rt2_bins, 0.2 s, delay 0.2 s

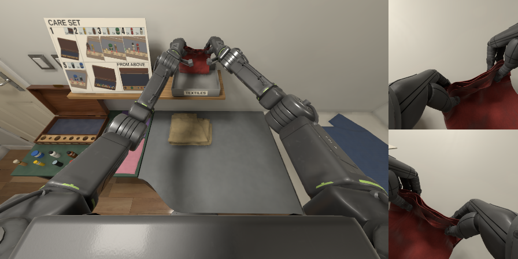R 815 -60 501, 67 40 -62, 66 6 75, 0, tips 13 31 106, 21 42 106, 4 44 106, -10 37 102, -23 40 92. L 806 42 499, 73 -29 -62, -66 -5 -75, 0, tips 13 -35 103, 16 -47 105, 4 -45 105, -11 -42 102, -23 -43 92. Base. Head 0 54. Camera 129 0 794, 58 0 -82, 0 -100 0

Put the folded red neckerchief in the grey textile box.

0 123 128 122 128 128 125 255 128 128 128 128 128 128 128 128 128 128 128 128 128 128 128 123 128 122 128 128 125 255 128 128 128 128 128 128 128 128 128 128 128 128 128 128 128 128 128 128 128 128
